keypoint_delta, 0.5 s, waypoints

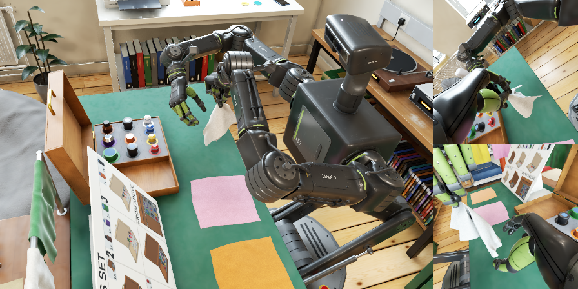R -3 739 908, 67 70 -26, -36 0 -93, 62, tips 15 8 125, 24 85 125, 6 85 126, -10 40 66, -21 39 60. L 68 638 846, 0 100 0, 30 0 -95, 0, tips 17 -60 117, 24 -64 124, 5 -39 119, -10 -43 56, -22 -42 51. Base. Camera 1635, 5 69 72, 100 -8 0

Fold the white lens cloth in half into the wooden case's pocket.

R521522491502501504499501496t500500500i500500500m500500500r500499499l499500499 L500500500501500496499500504t501489493i498512496m500502498r500500500l500500500 B500500500
